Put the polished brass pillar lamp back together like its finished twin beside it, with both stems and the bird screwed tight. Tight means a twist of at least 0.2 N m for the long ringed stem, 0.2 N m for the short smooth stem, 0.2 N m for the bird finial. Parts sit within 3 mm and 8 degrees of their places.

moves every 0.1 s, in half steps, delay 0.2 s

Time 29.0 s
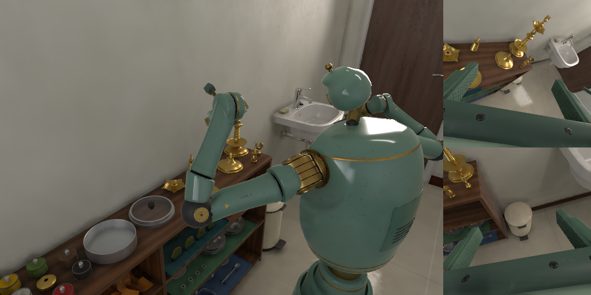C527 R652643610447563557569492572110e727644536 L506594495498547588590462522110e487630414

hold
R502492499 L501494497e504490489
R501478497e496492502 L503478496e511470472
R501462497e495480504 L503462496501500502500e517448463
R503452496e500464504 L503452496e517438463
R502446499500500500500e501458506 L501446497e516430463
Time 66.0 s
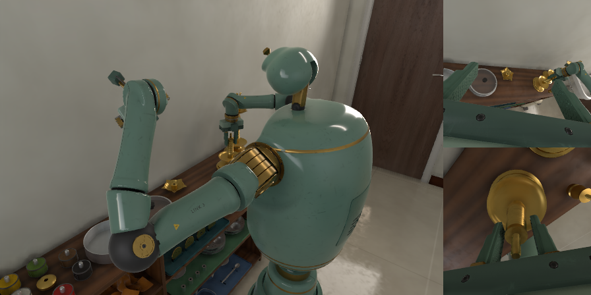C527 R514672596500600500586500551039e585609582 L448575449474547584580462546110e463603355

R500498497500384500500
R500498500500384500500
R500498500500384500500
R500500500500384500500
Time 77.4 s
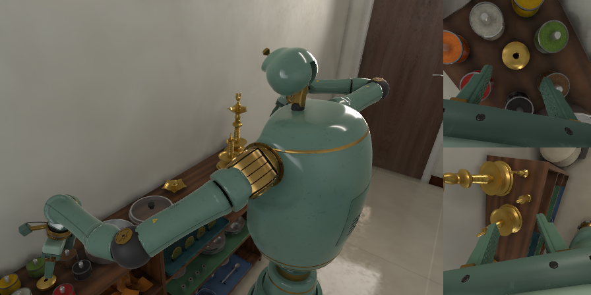C527 R569639598461587532587546481056e656585549 L375685417467594496485499599072e453627377

L499498498
hold
L497502500
L488516497
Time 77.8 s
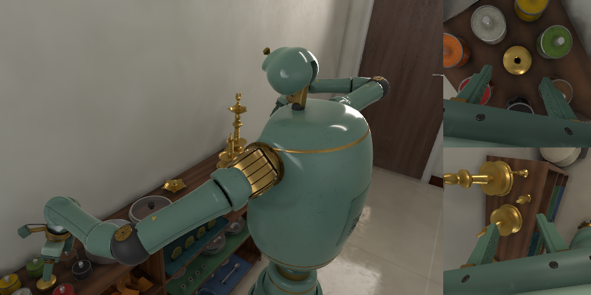C527 R569639598461587532587546480056e656583549 L374686416466594494483500599072e452627379

L476534495e491506527
L476550495
L479554496
L485542497
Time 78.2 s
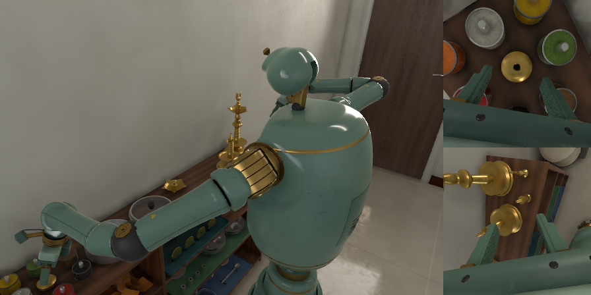C527 R569639598461587532587546480056e655583549 L370692415466594494483500599072e451628383

L490526497
L496514498e497498512
L497506500500502500460e496494505
L499500498500502500460e498496501
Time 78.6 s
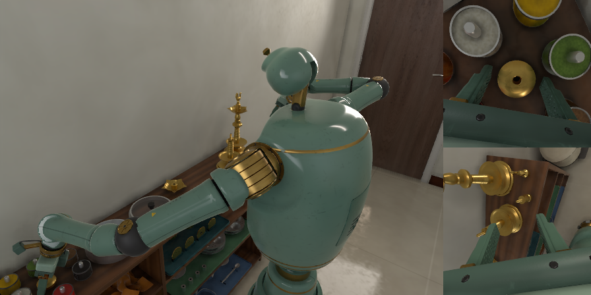C527 R569639598461587532587546480056e655584549 L367701415466594494483500599072e451631390

L500500500500502500460e499498498
L500498500500500500490
L500498500500500500490
L500498500500500500490
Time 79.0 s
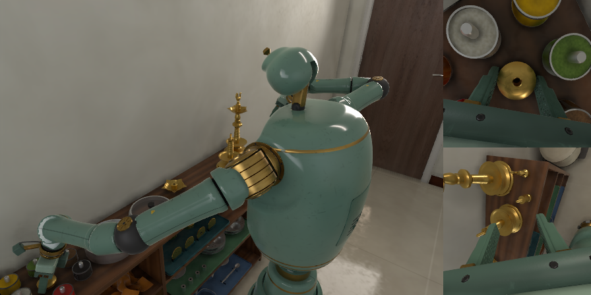C527 R569639598461587531587546480056e655583549 L367701415466594495484500599053e450630391

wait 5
L502496499
hold
hold
hold
L500476500
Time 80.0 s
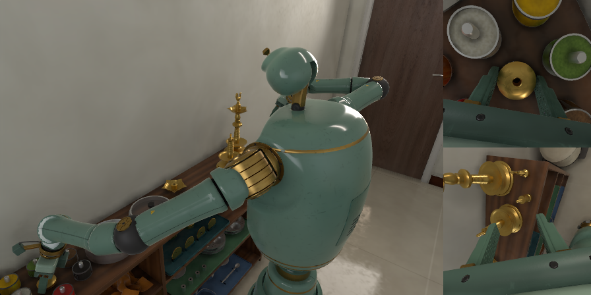C527 R569639598461587532587546480056e655584549 L367701415467594494484500599053e450630391

L501454502500502500500
L505442506500506500500
L514438515500514497500
L531438534501532494500
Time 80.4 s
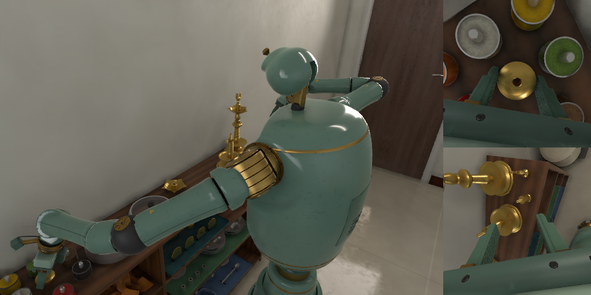C527 R569639598461587532587546480056e655584549 L367695415466594495486500599053e450628388

L547440552500550493500
L560448565500562493500
L566454573501568494500
L568462576502570496500
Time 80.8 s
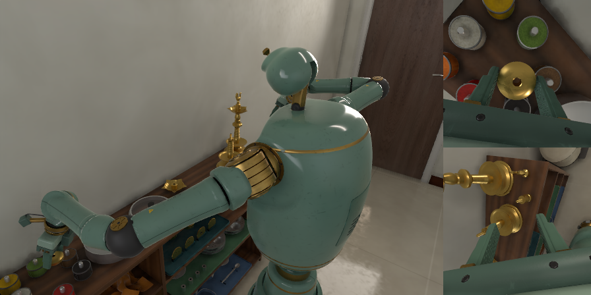C527 R569639598461587532587546480056e655584549 L375682424469595503515501599053e450622380

L568468576503572498500
L563476570506566501500
L556482560507558502500
L544486544505544504500
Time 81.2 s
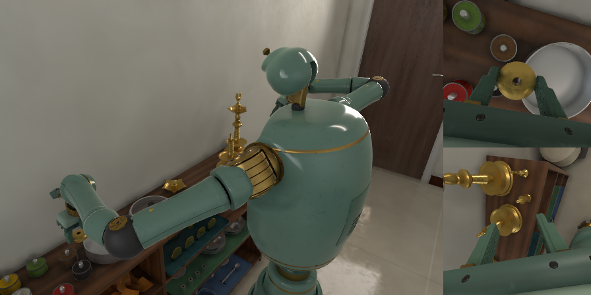C527 R569639598461587531587546480056e655584549 L390674440476595519563500578053e451618376

L530490530502530503500
L515494516503514500500
L505496506
hold
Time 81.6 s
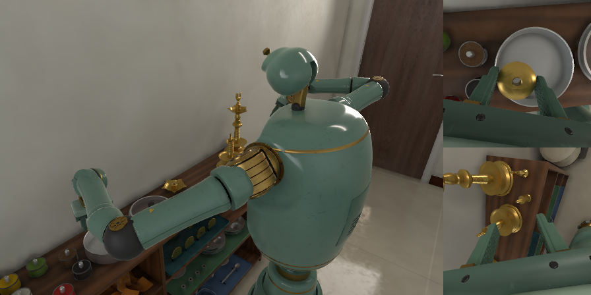C527 R569639598461587531587546480056e655584549 L399672449481594528582500557053e451618375

hold
hold
B500497500
B500493500
B500488500
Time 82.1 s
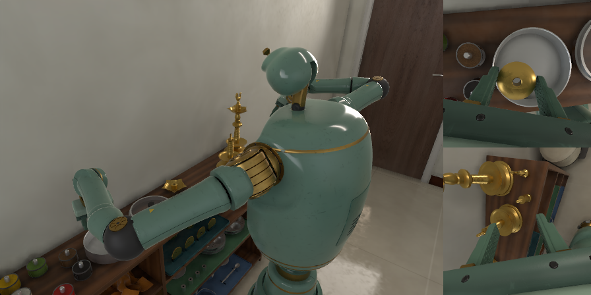C527 R569639598461587532587546480056e655584549 L399672449481594528582500557053e451618375

B500482499
B500477499
B500472500
B500468500
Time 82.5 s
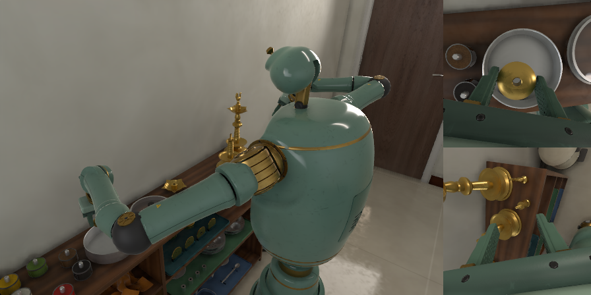C527 R573639603461587532587546480056e659584553 L403672454481594528583500556053e455618379

B500464499
B500459499
B499455499
B499453499
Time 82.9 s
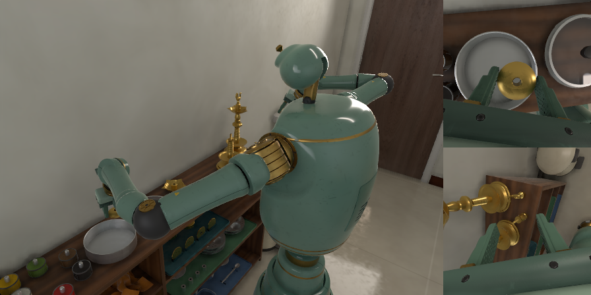C527 R582639615461587532587546480056e668584564 L412672466481594528583500556053e463618390

B500450499
B500447498
R501500502 B500445498
B500443499
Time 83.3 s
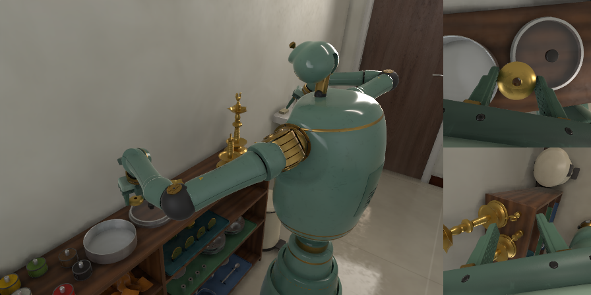C527 R596639632462587532587546480056e681584580 L425672484481594529583500556053e476618407

B499443499
B499443499
B500443499
B500443498
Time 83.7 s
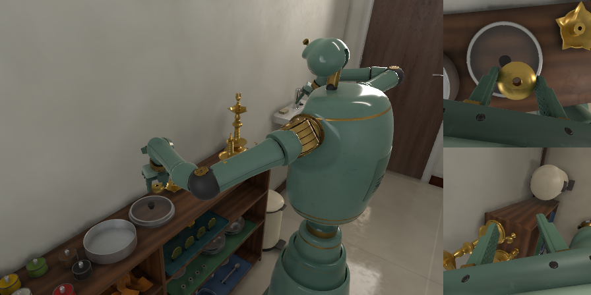C527 R613639652462587532586546479056e697583600 L441672505481594528583500556053e491618427

B500444498
B500446499
B500447499
B500449499
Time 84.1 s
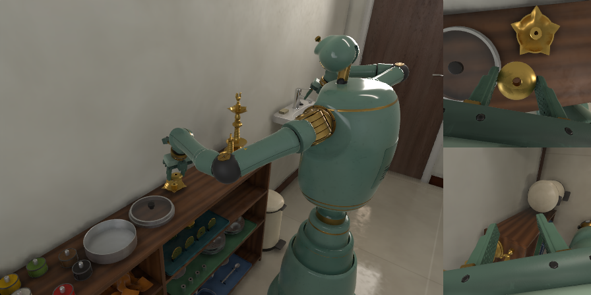C527 R629639672462587532586546479056e713583619 L457672525481594528583500555053e506618448

B499452499
B499456499
L500498497 B500460499
B500464499
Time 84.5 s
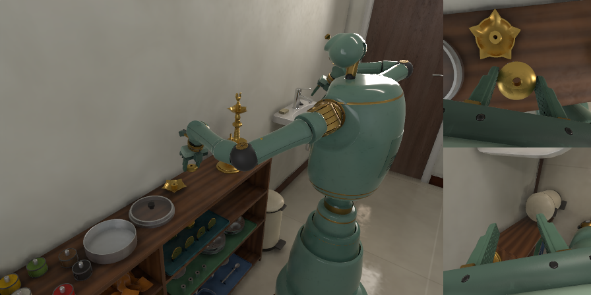C527 R644639689462587532586546479056e728583637 L471672543482594528584500555053e521618466

L500498500500502500500 B500468499
B500472499
L500498497 B500477499
B500482500
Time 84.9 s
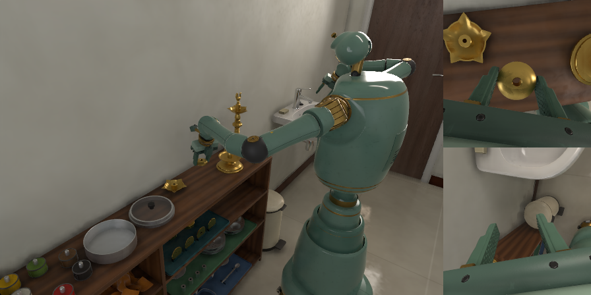C527 R654639701462587532586546478056e738584649 L481672556482594529584500554053e531618479

B500487500
B500493500
hold
hold
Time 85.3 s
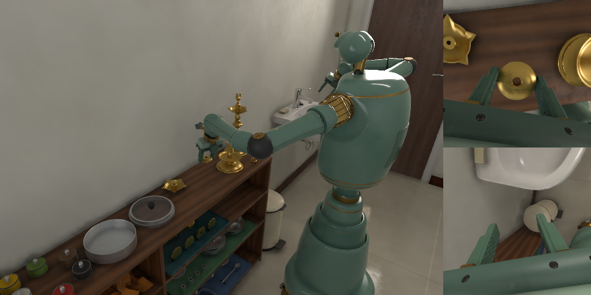C527 R659639707462587532586546478056e744584656 L485672562482594529584500554053e536618486

hold
hold
L512482516
L525466531500498500500
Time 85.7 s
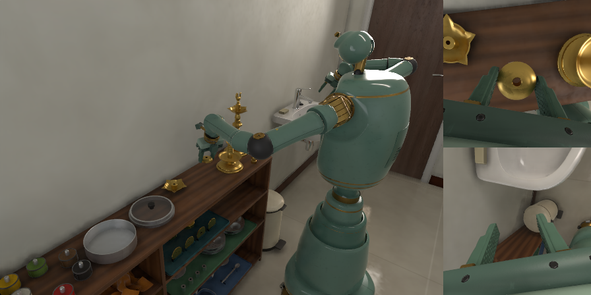C527 R659639707462587532586546478056e744583656 L485672562482594529584500554053e536618486

L540448553500496500500
L551434570500494500500
L556426576500494500500
L555428572500496500500
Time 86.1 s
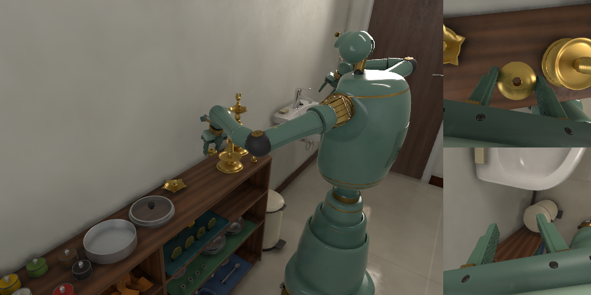C527 R659639707462587532586546478056e744583656 L492664570481594528583500556053e535617489

L542444556500496500500
L528462539
L515480519500498500500
hold
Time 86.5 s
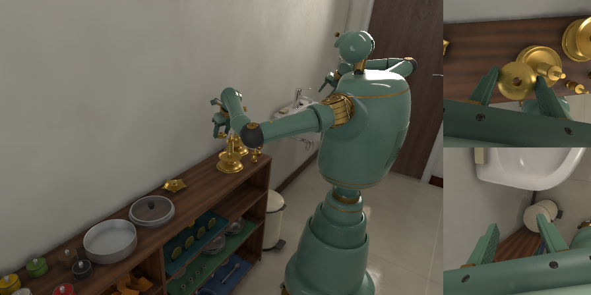C527 R659639707462587532586546478056e744583656 L502651584480594527581500559053e530614499

L502496499
hold
L501496502
L510498512
L521498527
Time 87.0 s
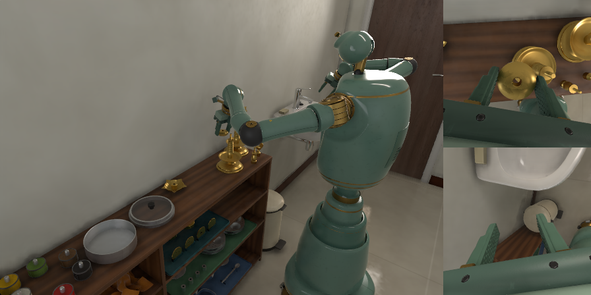C527 R659639707462587532586546478056e744583656 L503649585480594527580500559053e530613502

L531500542
L537504550500500503500
L533506545
L525506531
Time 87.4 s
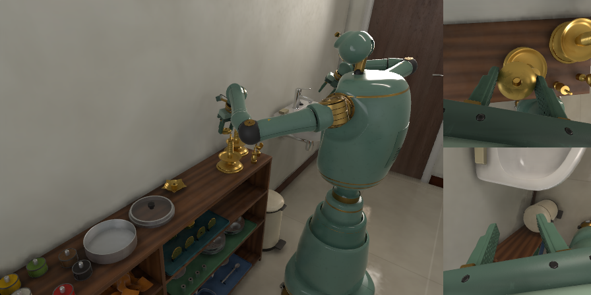C527 R659639707462587532586546478056e744583656 L508650592480594527580501559053e529614507

L514502514
hold
hold
hold
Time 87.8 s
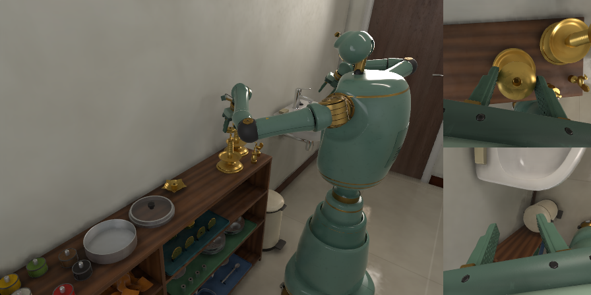C527 R659639707462587532586546478056e744583656 L513651598479594527580501559053e528615513

L503500498
L506502495497500500500
L506506495
L504508499
L500510500
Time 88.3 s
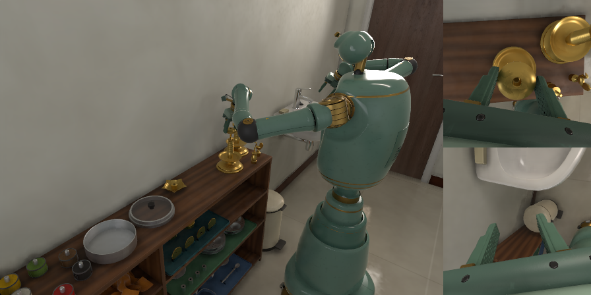C527 R659639707462587532586546478056e744584656 L513652598479594525580502559053e528615513

L500510500
L502506499
hold
hold
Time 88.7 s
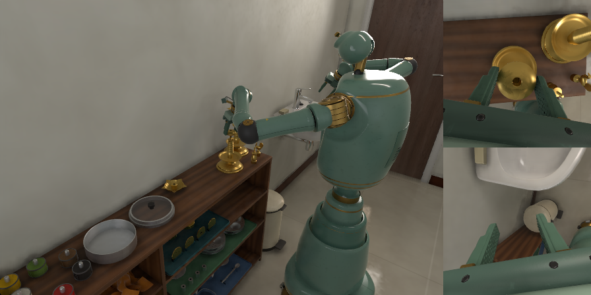C527 R659639707462587532586546478056e744583656 L514655598479594525580502559053e529616513

L502506499
L502516499
L500520500
L502520499
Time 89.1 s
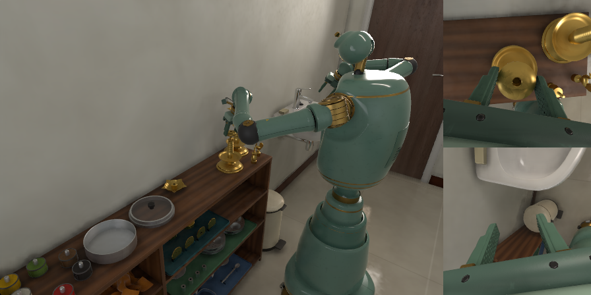C527 R659639707462587532586546478056e744583656 L514656598479594525580502559053e529617513

L502516499
L502512499500500500519
L502506499
L500500497500498500500
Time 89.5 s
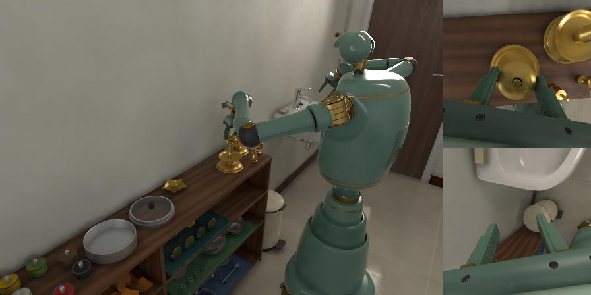C527 R659639707462587532586546478056e744583656 L514661598479594525580502559054e529619513

L499500498
hold
hold
hold
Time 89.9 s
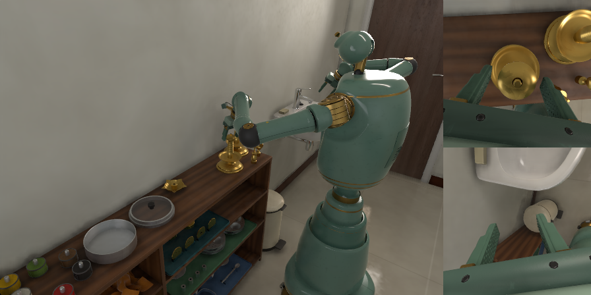C527 R659639707462587532586546478056e744583656 L513661598479594525580502560072e530620512

L506482495
L512464493500502500500
L527454496494514502500
L544454503487528506486
L561466515479542506500
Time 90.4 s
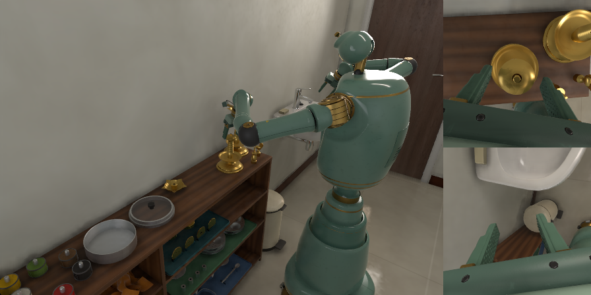C527 R659639707462587532586546478056e744583656 L515658597479594526580502560072e529618512

L573484524475554507500
L571512528474562503500
L567536529475562497500
L560560527475562492500
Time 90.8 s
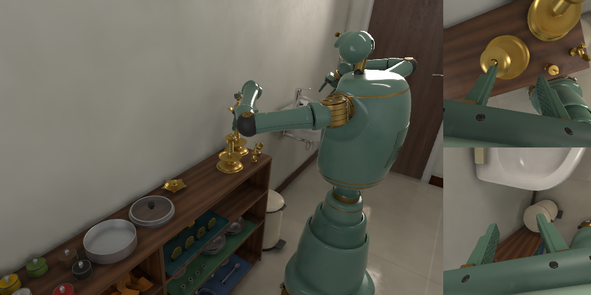C527 R659639707462587532586546478056e744583656 L527651600480596518594513531058e527610520

L553574524480562488500
L546576522484556487500e514536543
L537568517487546487500
L526550513493532491500
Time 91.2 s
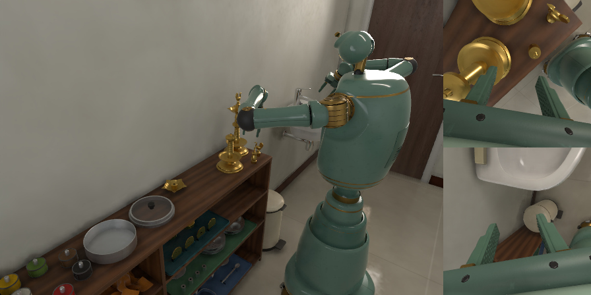C527 R659639707462587532586546478056e744583656 L541663606491599507598510481058e529612532

L517532509495522494500
L510516502498512497500
hold
hold
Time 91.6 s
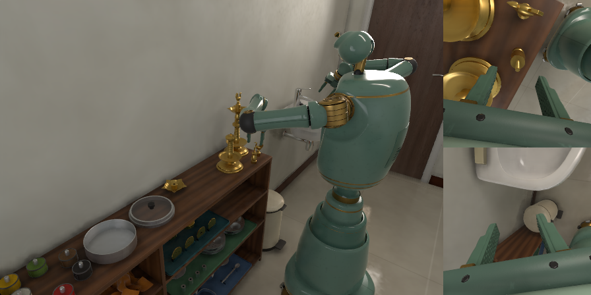C527 R659639707462587532586546478056e744584656 L547675609500600500589500455058e531617539

hold
L498518501
L498538501
L498560501
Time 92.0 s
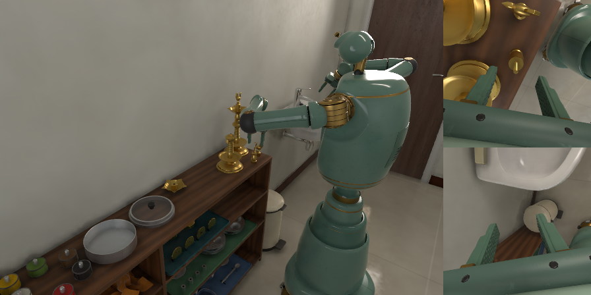C527 R659639707462587532586546478056e744584656 L547676609500600500588500453058e531617539

L500572500
L502566499
L500552497
L499536498
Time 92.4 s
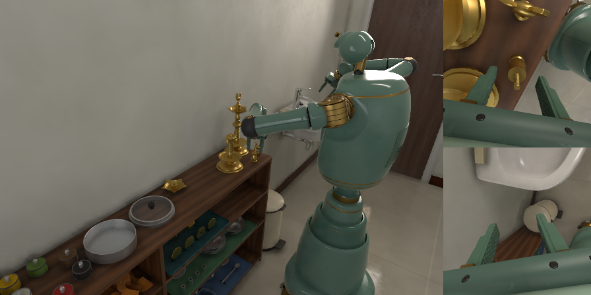C527 R659639707462587532586546478056e744584656 L547688610500600500588500453058e534624540

L500524500500500500460
L502512499500500500460
L500504500501502502460
L500500500501502502469
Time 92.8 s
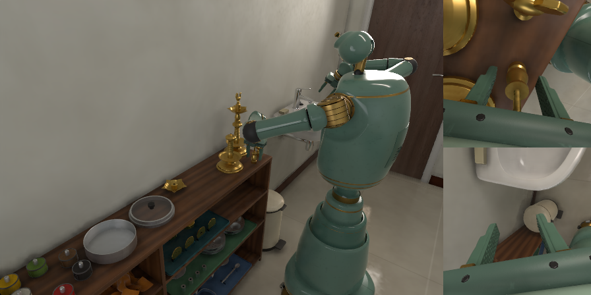C527 R659639707462587532586546478056e744584656 L547697609500600499589500453053e536628540

hold
hold
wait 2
L499478498500498500500
L498452497503494500500
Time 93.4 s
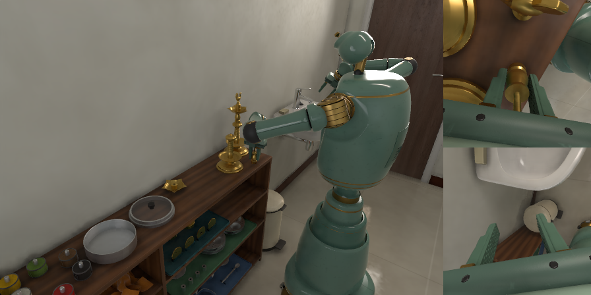C527 R659639707462587532586546478056e744584656 L547698609500600500588500453031e536629540

L497422493508482504500e483472475
L492400483511466507500e480468462
L484388480514450504500
L475386479514438502500
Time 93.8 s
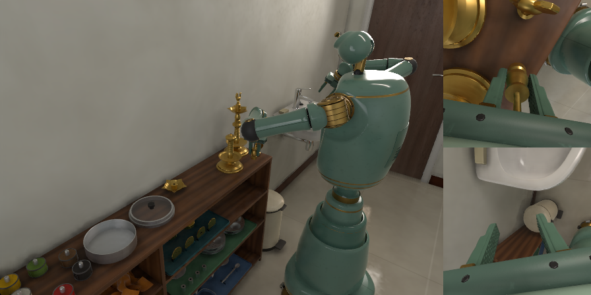C527 R659639707462587532586546478056e744584656 L546688609498600503591503459031e533625537

L466394483509430498500
L457404491502426493500
L449418494498426488500
L446430497496428488500
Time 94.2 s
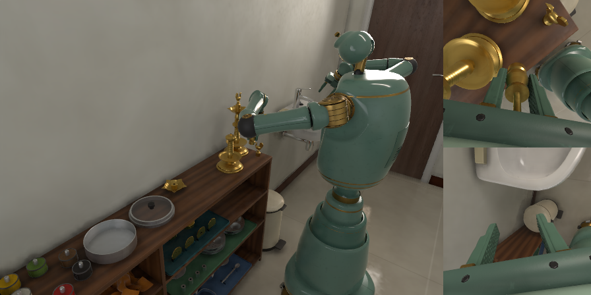C527 R659639707462587532586546478056e744583656 L541664604494599510600506503031e529616528

L442446495493430491500
L442460495489436493500
L452476495492452496500
L467490493494468499500
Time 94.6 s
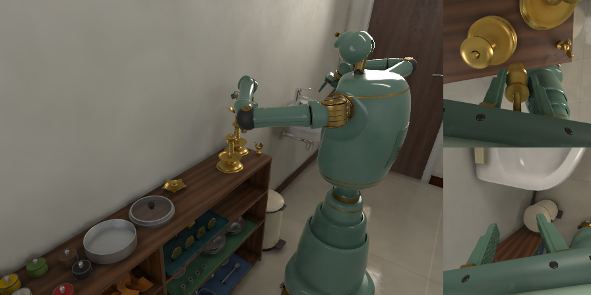C527 R659639707462587532586546478056e744583656 L529649603498600505583499555031e528608530

L483496495497484500500
L496496498
L500498500500500500500
hold
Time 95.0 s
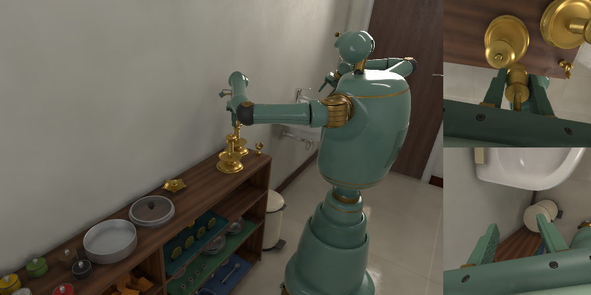C527 R659639707462587532586546478056e744583656 L521646602500600500565500576031e528605532

L499498498
L487498487
L474502477
L469510474500500497500
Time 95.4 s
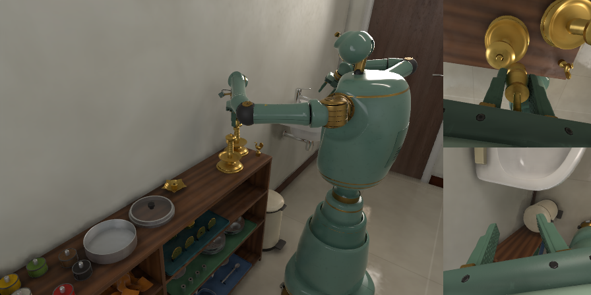C527 R659639707462587532586546478056e744583656 L521646602500600500565500576031e528605532

L471516477
L484512487
L496508495
L503510500
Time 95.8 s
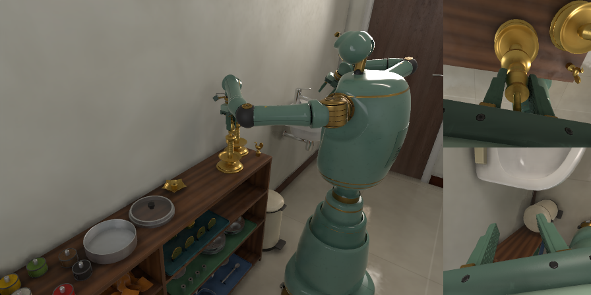C527 R658639707462587532586546478056e744583656 L514649597502600500565499576031e527606528

L503512500
hold
L502504499
hold
